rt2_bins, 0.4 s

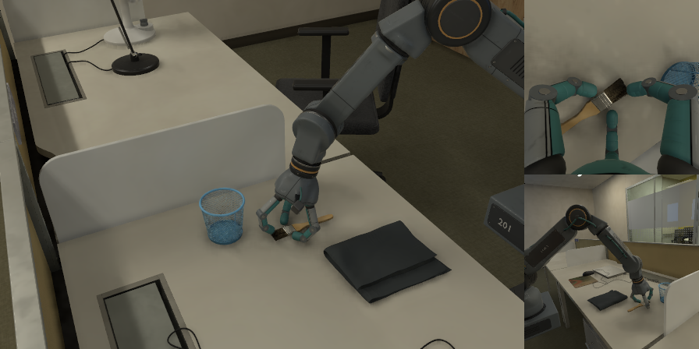R 604 -257 5, 32 0 -95, 48 -86 16, 46, tips 0 -31 132, 27 16 133, -27 16 132. Camera 983 522 758, -33 -75 -57, -91 42 -4

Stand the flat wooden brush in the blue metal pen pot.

0 128 128 131 128 128 128 174 128 130 128 125 126 128 131 126 128
